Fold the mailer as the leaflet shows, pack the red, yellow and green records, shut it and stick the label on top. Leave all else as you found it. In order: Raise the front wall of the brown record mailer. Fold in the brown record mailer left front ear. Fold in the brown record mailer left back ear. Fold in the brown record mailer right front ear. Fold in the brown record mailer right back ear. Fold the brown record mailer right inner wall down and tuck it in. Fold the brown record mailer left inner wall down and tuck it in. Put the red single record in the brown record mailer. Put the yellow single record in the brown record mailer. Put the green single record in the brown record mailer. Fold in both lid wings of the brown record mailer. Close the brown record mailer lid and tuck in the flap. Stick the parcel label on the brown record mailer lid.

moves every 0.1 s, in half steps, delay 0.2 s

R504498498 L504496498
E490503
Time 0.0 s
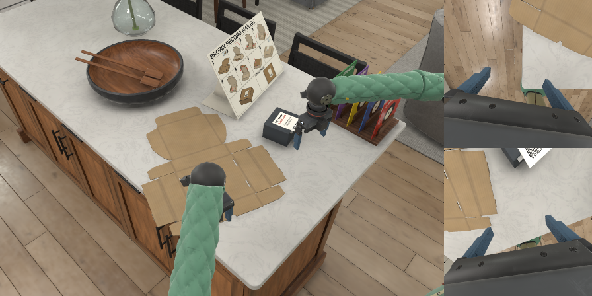C547 R574746485500600500584500554110e698707504 L489741394500600500584500554110e485706269

E465511
R503496501 E431522
E401531
E388535
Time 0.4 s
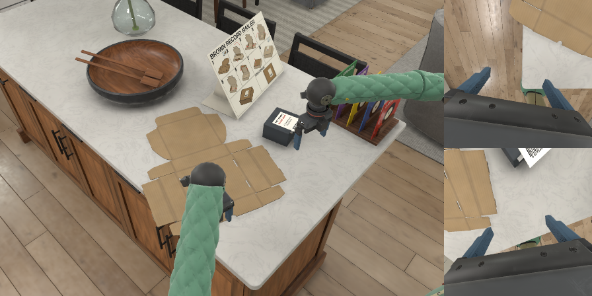C547 R574746485500600500584500554110e698707504 L489740394500600500584500554110e485706269

E394532
E422524
hold
hold
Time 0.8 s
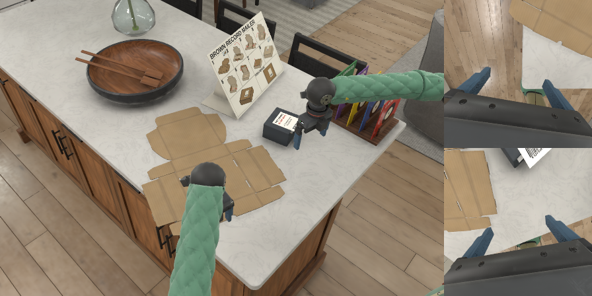C547 R574746485500600500584500554110e698707504 L489740394500600500584500554110e485706269

hold
hold
hold
hold
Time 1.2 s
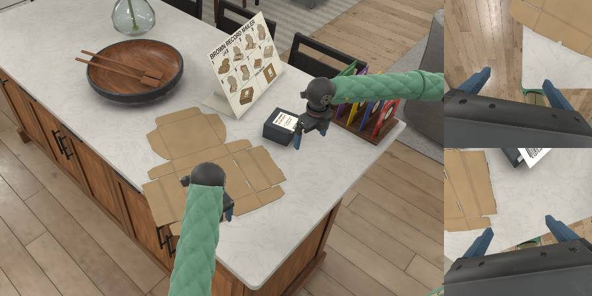C547 R574746485500600500584500554110e698707504 L489740394500600500584500554110e485706269

hold
R503496499 L503494499
R503488499e488498501 L503488499e498486512
R503478499e488486501 L503478499e498476512
R504466497e490474502 L504466500e496464512
R505458498e490466502 L504458500e496456512
R504448500e488458501 L503448499e498448512
